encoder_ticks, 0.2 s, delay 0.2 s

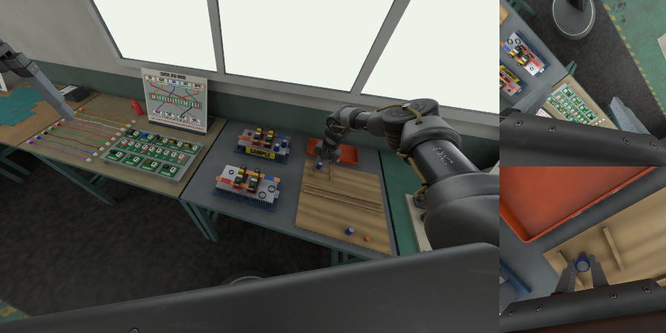R joints 82 32 -125 52 -54 17 -21, 606 -436 860, 0 0 -100, -66 -75 0, 25. L joints 160 37 -130 114 -81 51 164, 400 320 1362, 0 0 -100, -22 98 0, 110. Torso joints 844. Base. Camera 124 -10 1532, 61 -8 -79, -14 -99 0
2982,2416,627,2642,1438,2242,1805,25,3871,2471,574,3349,1131,2625,3919,110,844,0,0,2048

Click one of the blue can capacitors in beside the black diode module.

2991,2422,631,2659,1431,2235,1811,0,3871,2471,574,3350,1131,2625,3919,110,844,0,0,2048
